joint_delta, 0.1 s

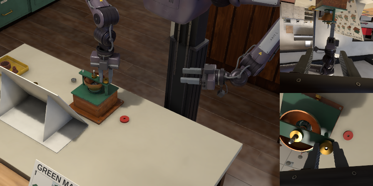R joints 98 13 -111 92 -71 7 135, 462 -15 176, 1 0 -100, -56 83 0, 25. L joints 50 107 -119 125 24 50 44, 281 243 228, 48 -87 -12, 88 48 0, 53. Torso joints 815. Base. Camera 1402 937 1200, -60 -49 -63, -65 76 3

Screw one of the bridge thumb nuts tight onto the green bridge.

R489507514498488494760491 L500500500500500500499500 B500500500
